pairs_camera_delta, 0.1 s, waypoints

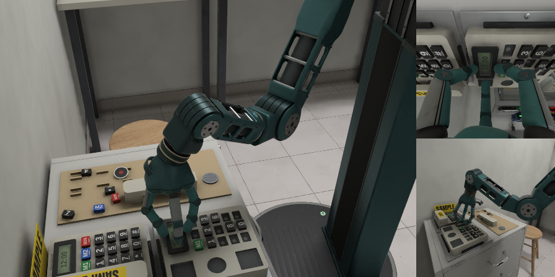R -64 182 826, 9 96 27, 95 0 -31, 33, tips 0 -26 153, 24 14 153, -19 11 151. Base. Camera 696, 0 -81 -58

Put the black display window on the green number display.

position x=+0 y=+2 z=+1 rotation rx=-0.7 ry=+0.0 rz=+0.0 grip=-14 thumb thumb_x=+0 thumb_y=+4 thumb_z=-1 index index_x=-5 index_y=-3 index_z=-2 middle middle_x=+0 middle_y=+0 middle_z=+0 | base forward=+0 left=+0 turn_left=+0.0
